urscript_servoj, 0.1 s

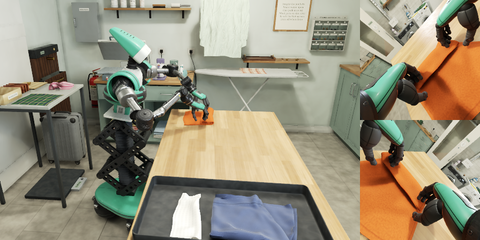R joints 61 48 -55 121 42 -74 42, 514 -97 181, 10 3 -99, 93 35 10, 36, tips 15 21 124, 21 72 125, 4 72 125, -13 72 122, -28 74 109. L joints 91 51 -88 121 47 -63 59, 513 75 183, 11 -4 -99, -93 35 -11, 35, tips 15 -22 125, 21 -72 125, 4 -72 125, -12 -72 122, -27 -74 109. Torso joints 220. Base. Camera 605 -1904 879, -11 92 -37, 99 12 0
servoj([1.0591, 0.8428, -0.9656, 2.1161, 0.7335, -1.2832, 0.7403]) # right
rq_move(159) # right
set_thumb([0.015, 0.021, 0.124]) # right
set_index([0.021, 0.072, 0.125]) # right
set_middle([0.004, 0.072, 0.125]) # right
set_ring([-0.013, 0.072, 0.122]) # right
set_little([-0.028, 0.074, 0.109]) # right
servoj([1.5824, 0.8907, -1.5349, 2.1072, 0.8257, -1.0930, 1.0226]) # left
rq_move(161) # left
set_thumb([0.015, -0.022, 0.125]) # left
set_index([0.021, -0.072, 0.125]) # left
set_middle([0.004, -0.072, 0.125]) # left
set_ring([-0.012, -0.072, 0.122]) # left
set_little([-0.027, -0.074, 0.109]) # left
set_torso([0.220])
set_base([0.000, 0.000, 0.0000])

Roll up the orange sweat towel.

servoj([1.0691, 0.8381, -0.9608, 2.1144, 0.7429, -1.2935, 0.7377]) # right
rq_move(152) # right
set_thumb([0.015, 0.018, 0.124]) # right
set_index([0.021, 0.075, 0.125]) # right
set_middle([0.004, 0.075, 0.125]) # right
set_ring([-0.013, 0.076, 0.122]) # right
set_little([-0.028, 0.078, 0.109]) # right
servoj([1.5906, 0.8891, -1.5280, 2.1027, 0.8458, -1.0987, 1.0131]) # left
rq_move(153) # left
set_thumb([0.015, -0.018, 0.125]) # left
set_index([0.021, -0.075, 0.125]) # left
set_middle([0.004, -0.075, 0.125]) # left
set_ring([-0.012, -0.076, 0.122]) # left
set_little([-0.027, -0.078, 0.109]) # left
set_base([0.000, 0.000, -0.0001])
